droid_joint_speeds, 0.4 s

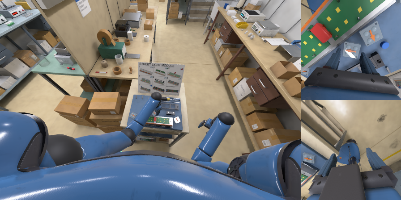R joints 33 -5 117 0 -113 0, 345 -387 99, 0 0 -100, -54 -84 0, 94. L joints -28 17 80 0 -98 -20, 491 2 44, 0 0 -100, 74 67 0, 59. Torso joints 833. Base. Camera 99 6 845, 53 5 -84, 9 -100 0

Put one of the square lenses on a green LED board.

[0.00, 0.00, 0.00, 0.00, 0.00, 0.00, 0.00, 0.00, 0.00, -0.10, 0.00, 0.10, 0.00, 0.38, 0.000, 0.000, 0.000, 0.000]
